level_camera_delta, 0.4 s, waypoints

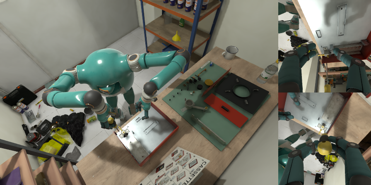R -240 704 287, 4 100 -2, -29 -1 -96, 22, tips 0 -21 145, 12 17 145, -12 20 146. L -98 830 381, -32 93 -17, 44 -1 -90, 46, tips 0 32 145, 12 -31 147, -12 -31 146. Base. Camera 972, -11 83 54, 99 13 0

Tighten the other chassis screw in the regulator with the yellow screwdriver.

R496515496501435500485t500537479i500470484m500471486 L500500500500500500499t500500500i500500500m500500500 B500500500
